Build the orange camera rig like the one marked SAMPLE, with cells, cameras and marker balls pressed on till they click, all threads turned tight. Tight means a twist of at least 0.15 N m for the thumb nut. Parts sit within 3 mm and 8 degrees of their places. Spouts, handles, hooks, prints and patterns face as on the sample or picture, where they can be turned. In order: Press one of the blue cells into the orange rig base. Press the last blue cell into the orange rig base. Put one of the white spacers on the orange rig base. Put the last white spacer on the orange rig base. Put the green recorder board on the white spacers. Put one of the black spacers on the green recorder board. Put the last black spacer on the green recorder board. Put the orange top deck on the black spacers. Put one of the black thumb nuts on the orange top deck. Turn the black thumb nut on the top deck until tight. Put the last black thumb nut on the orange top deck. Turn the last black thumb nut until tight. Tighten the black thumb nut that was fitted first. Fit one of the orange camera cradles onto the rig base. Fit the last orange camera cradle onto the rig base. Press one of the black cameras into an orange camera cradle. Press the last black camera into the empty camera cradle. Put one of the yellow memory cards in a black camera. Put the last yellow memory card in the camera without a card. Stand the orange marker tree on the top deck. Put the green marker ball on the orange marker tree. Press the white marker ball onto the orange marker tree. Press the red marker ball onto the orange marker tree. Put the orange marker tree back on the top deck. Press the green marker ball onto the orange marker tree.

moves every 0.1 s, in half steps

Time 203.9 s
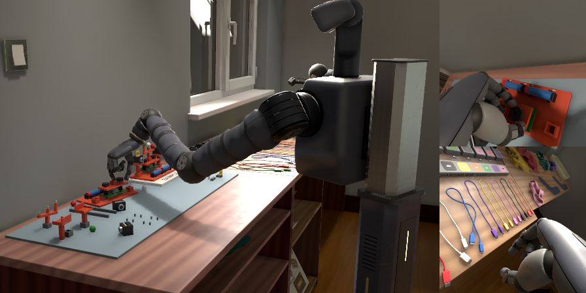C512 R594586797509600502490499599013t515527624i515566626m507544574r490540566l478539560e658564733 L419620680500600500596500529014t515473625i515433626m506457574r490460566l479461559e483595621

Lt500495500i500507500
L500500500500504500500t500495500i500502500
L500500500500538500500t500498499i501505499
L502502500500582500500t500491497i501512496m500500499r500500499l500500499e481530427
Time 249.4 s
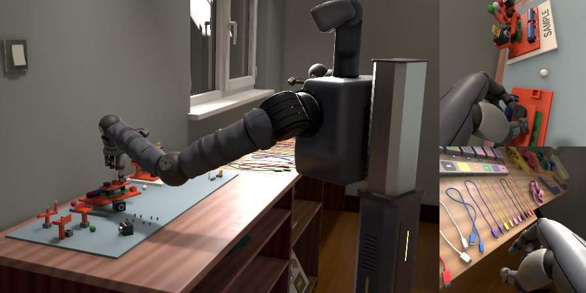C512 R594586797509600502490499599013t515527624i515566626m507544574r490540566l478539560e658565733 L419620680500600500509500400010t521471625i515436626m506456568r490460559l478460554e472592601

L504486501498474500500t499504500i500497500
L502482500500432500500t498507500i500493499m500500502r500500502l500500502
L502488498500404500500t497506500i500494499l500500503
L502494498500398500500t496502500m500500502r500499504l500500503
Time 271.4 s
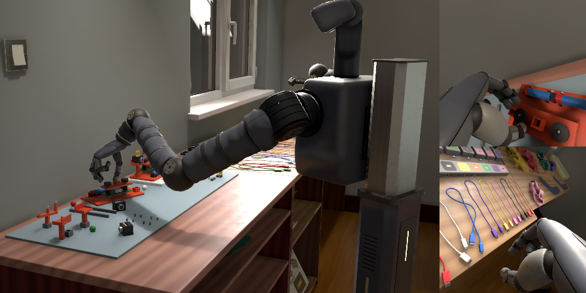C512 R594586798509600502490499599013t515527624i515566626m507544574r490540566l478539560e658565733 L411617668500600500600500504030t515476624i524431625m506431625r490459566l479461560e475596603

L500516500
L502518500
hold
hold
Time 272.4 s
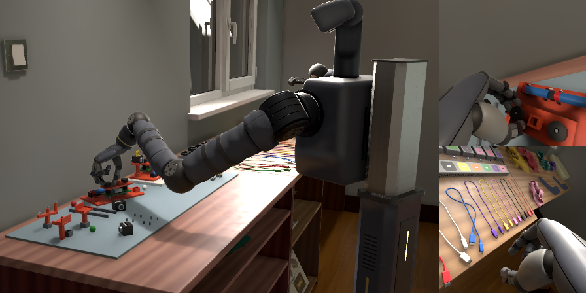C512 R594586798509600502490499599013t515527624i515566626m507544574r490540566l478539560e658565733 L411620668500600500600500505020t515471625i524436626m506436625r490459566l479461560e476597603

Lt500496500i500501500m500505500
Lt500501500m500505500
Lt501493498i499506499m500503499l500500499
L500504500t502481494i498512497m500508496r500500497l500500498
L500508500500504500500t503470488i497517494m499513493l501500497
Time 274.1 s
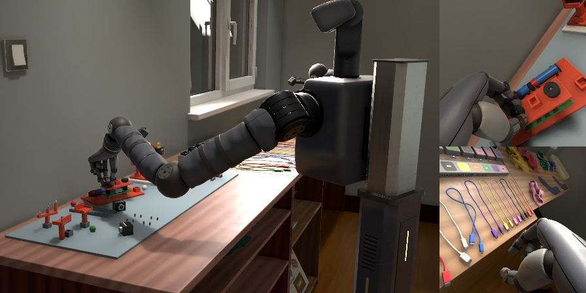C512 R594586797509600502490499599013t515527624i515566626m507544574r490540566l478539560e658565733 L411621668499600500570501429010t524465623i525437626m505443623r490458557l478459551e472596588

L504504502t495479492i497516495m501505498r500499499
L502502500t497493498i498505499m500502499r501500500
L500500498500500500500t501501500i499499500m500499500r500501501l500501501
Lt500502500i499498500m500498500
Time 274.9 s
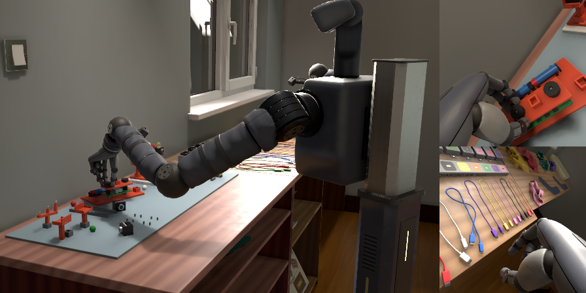C512 R594586797509600502490499599013t515527624i515566626m507544574r490540566l478539560e658565733 L411621667500600500570501429024t522472624i524430626m505436624r490459558l478460553e472596588

L503484506498496500500t493504501m502491502
L503480504498470500500t495502501i500502500m501497501l501502503
L502486502500444500500m501500500r500500502
L500494502500430500500m500502500r500500502l501501502
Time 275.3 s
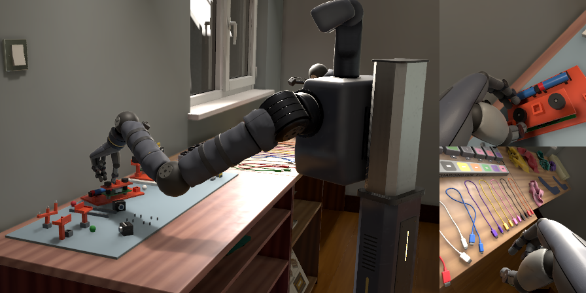C512 R594586797509600502490499599013t515527624i515566626m507544574r490540566l478539560e658565733 L411618668500600500583500445030t516475625i524431625m506430625r490460563l479462556e473596591

L500502500500432500500r500500502l500500502
L500512500500458502500r500500502
L500518500
L500514500500498500500l500499501
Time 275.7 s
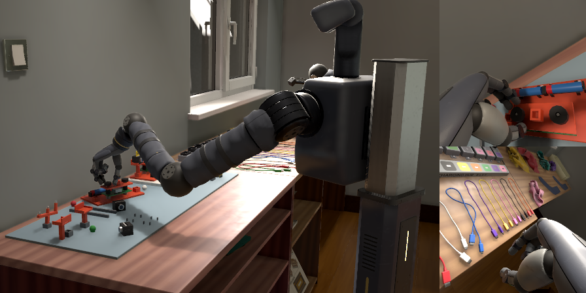C512 R594586798509600502490499599013t515527624i515566626m507544574r490540566l478539560e658565733 L411620668499600500596501474029t516475625i524431625m506432625r490460566l479462558e475597596

hold
Ll500499501
hold
L500500498t499495500i500504500m500504500
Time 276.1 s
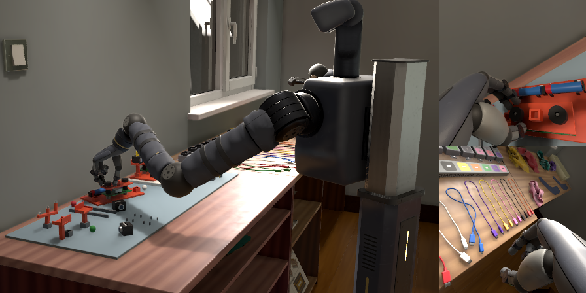C512 R594586798509600502490499599013t515527624i515566626m507544574r490540566l478539560e658565733 L411620668500600500596500474029t516475625i524431625m506432625r490460566l478461559e475598596

Lt499494500i500505500m500505500
L500500500t500494500i500505500m500505500
Lt500494500i500505500m500505500
Lt500494500i499500500m500505500
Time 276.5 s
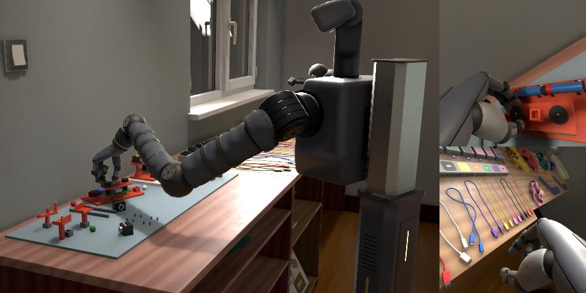C512 R594586798509600502490499599013t515527624i515566626m507544574r490540566l478539560e658565733 L411620668500600500596500474018t515470625i524436626m506437626r490460566l478461560e475598596

Lt501493498i499503499m500503499
Lt502481493i498510497m500508496r500499498l501500498
L500504500t504471487i498516495m499513493r500500497
L500508500500504500500t503477491i499512496m499511495l501500497
L500506500500522500500t503476491i498513496m499511495r500500497
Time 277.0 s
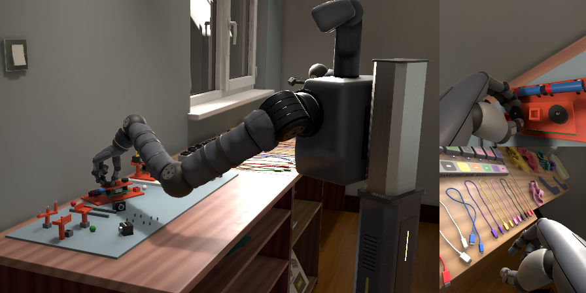C512 R594586797509600502490499599013t515527624i515566626m507544574r490540566l478539560e658565733 L411621668500600500596501473015t514467624i524437625m506438625r490460564l479461558e475598596

L500506500498542500500t504473489i498514495m500513495r500500497l501500497
L500506500498554500500t504470487i497516494m500514493r500500497
L500506500500556498500t503468485i497517493m500515493r500500497l500500498
L500506502500556498500i497517494m500513494r500500497l500500498
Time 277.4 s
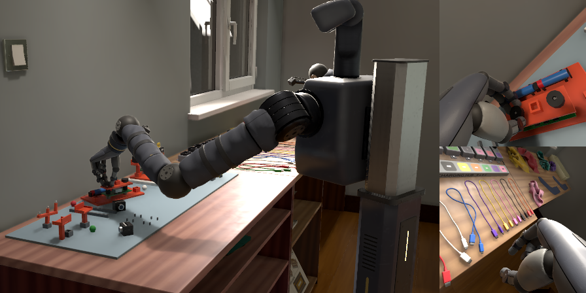C512 R594586797509600502490499599013t515527624i515566626m507544574r490540566l478539560e658565733 L411621668499600500581500442013t519467624i523437625m505441624r490460560l479461554e473597590

L502504502500554500500t498468486l500500498
L502504502500536500500t495469486i498519493m501511495r500499498l500499498
hold
Lt491470486
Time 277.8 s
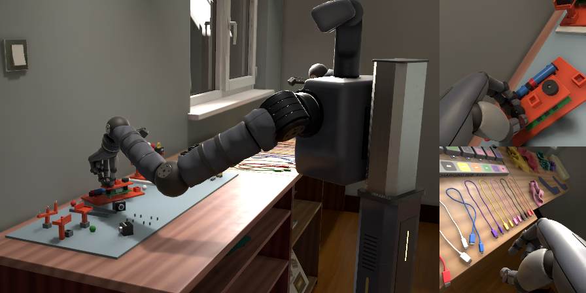C512 R594586797509600502490499599013t515527624i515566626m507544574r490540566l478539560e658565733 L411621668499600500565500424012t523466624i523436626m506442624r491460558l479460552e472595588

Lr499499499l500499499
L503504504500504500500
L503504504500518500500t489469486m500509496r499499499l500499499
L503504504500530498500
L502504502500524500500t488469486r500498499
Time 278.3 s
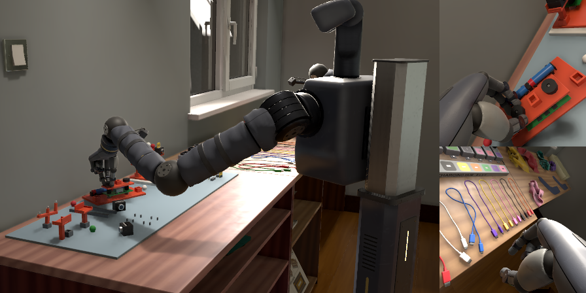C512 R594586797509600502490499599013t515527624i515566626m507544574r490540566l478539560e658565733 L411621668499600500559501419012t523466624i524436626m506442624r490459556l478459551e471594588

L502504502500512500500t487469485
Lt485469485
hold
Lt490475490i498515495m500506497
L502502500500502500500t495492498i500505499m500502499
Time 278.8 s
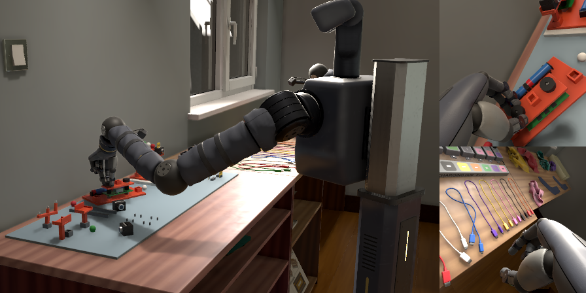C512 R594586797509600502490499599013t515527624i515566626m507544574r490540566l478539560e658565733 L411621668500600501554501416012t524466624i523436626m505443624r490457556l478459551e471594588

L500500500500500500500t500501500i500499500m500499500
Lt500502500i500498500m500498500
Lt499503500i500497500m500496500
Lt498504500i500496500m500495500
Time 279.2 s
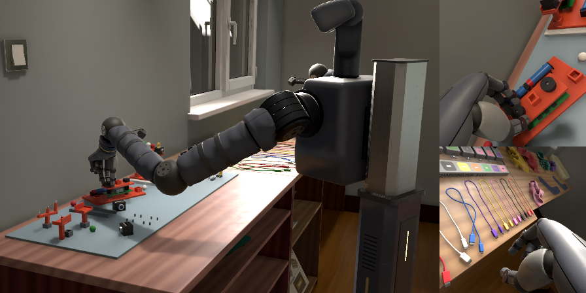C512 R594586797509600502490499599013t515527624i515566626m507544574r490540566l478539560e658565733 L411621668500600501554501416017t525469624i523433626m505441624r490457556l478459551e471594588

L500498500t493508500i500495499m501490501r500502504l500500503
L500490500t492506500i500495499m501489501r500501504l500501503
L500482500t493504500i500498500m501492501r500502507l501502506
L500472500t496501500i500502500m501498501r500500504l500501504
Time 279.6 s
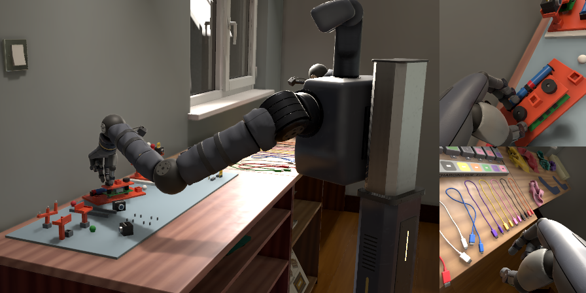C512 R594586798509600502490499599013t515527624i515566626m507544574r490540566l478539560e658565733 L411619668500600501553501416031t518475624i523428625m506430625r490459560l478460554e471593588

L500468498t498500500r500500504l500500503
L500478498i500503500m500502500r500500502l500500502
Lt499500500r500500502
hold
Lr500501501l501500501
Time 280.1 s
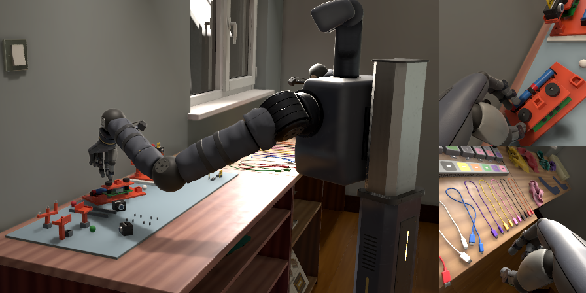C512 R594586798509600502490499599013t515527624i515566626m507544574r490540566l478539560e658565733 L411615668500600501554501416029t515475624i523432625m506431625r490459565l479460559e470592588

Lr500501501
Lt500504501i500494501m500504498
Lt499515502i498482502m499516486
Lt499528501i496471501m499523469
Lt500532498i495470497m500521460
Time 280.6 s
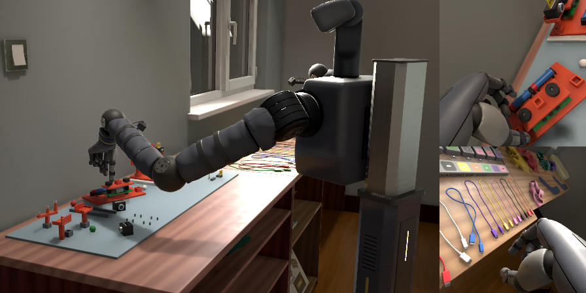C512 R594586798509600502490499599013t515527624i515566626m507544574r490540566l478539560e658565733 L411615668500600501554501416050t514495626i521408628m505452602r490460566l479460559e470592588

Lt501523497i494480496m501508468l500501501
Li495492497m501500481
Lm501500491
Lm500501496
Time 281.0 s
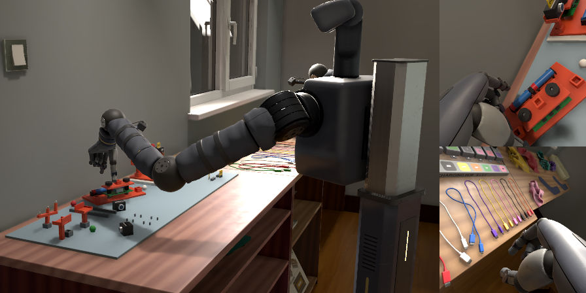C512 R594586798509600502490499599013t515527624i515566626m507544574r490540566l478539560e658565733 L411615668500600501554501416071t516511623i515395624m506456576r490460566l479461560e470592588

L498498498500502500500t500497501i500503501m500501498
L498494484500508500500t500489501i500512502
L497488463500516500500i500516501
L492480434500528500500t500488500i500513500
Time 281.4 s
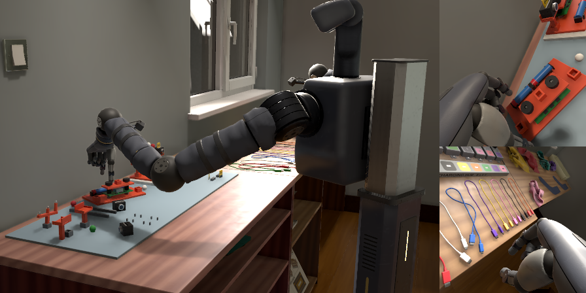C512 R594586798509600502490499599013t515527624i515566626m507544574r490540566l478539560e658565733 L411613663500600500546501411053t516501625i515409626m506456575r490460566l479461560e470591586

L490472408500540500500t499490500i500510500
L488472388500550500500t499488500
L486474377500556500500t500494500i500506500
L484490373498558498500t500496500i500504500
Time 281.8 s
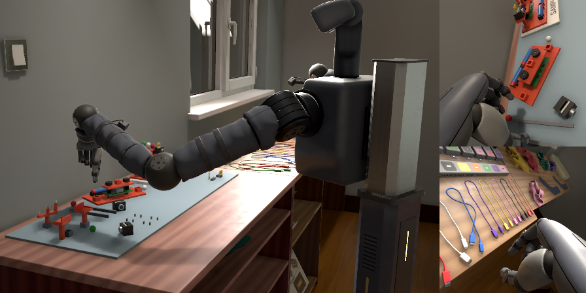C512 R594586797509600502490499599013t515527624i515566626m507544574r490540566l478539560e658565733 L408608642499600501516501401039t515490625i515416626m506456575r490460566l479461560e468586572

L486506373498558498500t500497500i500504500
L488522377500556500500
L488530388500550500500i500503500
L491534412498540500500t501489499i501513498m500500497r500500498l500499498
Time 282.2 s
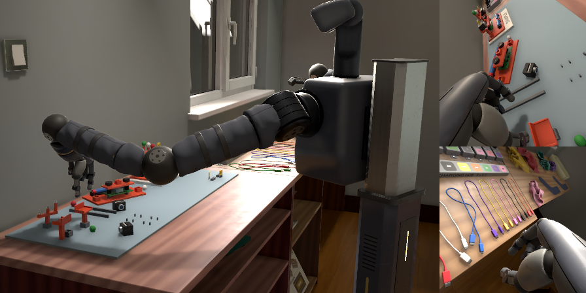C512 R594586797509600502490499599013t515527624i515566626m507544574r490540566l478539560e658565733 L405612614499600501473501404034t515487625i515421626m506456575r490460566l479461560e467580566

L494530441498528500500t500498500i500503500m500500499r500500501l500499500
L496518469498514500500t500501500i499496500r500500501
Li499492501m500500502l500500501
Lm500500501
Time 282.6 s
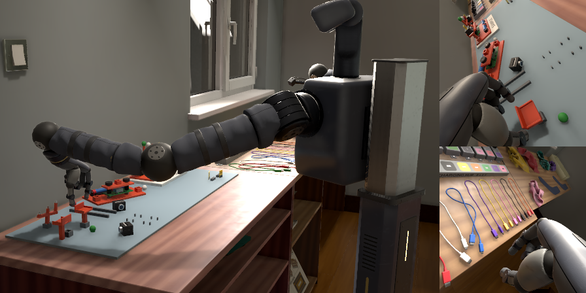C512 R594586798509600502490499599013t515527624i515566626m507544574r490540566l478539560e658565733 L404616609500600500464500407032t515486625i515421625m506457574r490460566l478460560e466578566

hold
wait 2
L500504500
L500508500500502500500
L500518500
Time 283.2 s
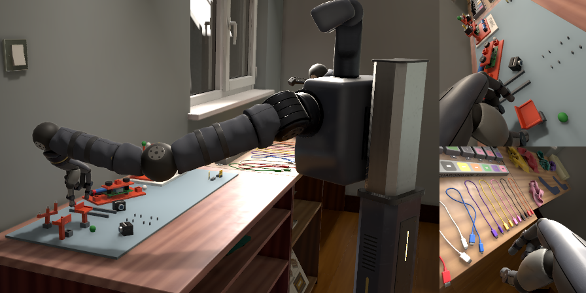C512 R594586798509600502490499599013t515527624i515566626m507544574r490540566l478539560e658565733 L404616609500600500464500407033t515487625i515420626m506457574r490460566l478461560e466578566

L500524502
L500526500
L500522500
L500512500
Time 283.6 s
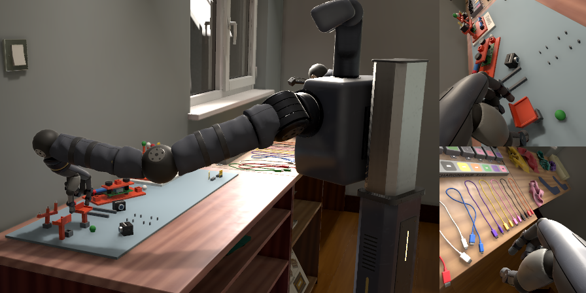C512 R594586798509600502490499599013t515527624i515566626m507544574r490540566l478539560e658565733 L404621609500600500463500407033t515487625i515420626m506457574r490460566l478461560e466580567

L500504500
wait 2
Lt500494500i500505500
hold
Lt500494500i500505500
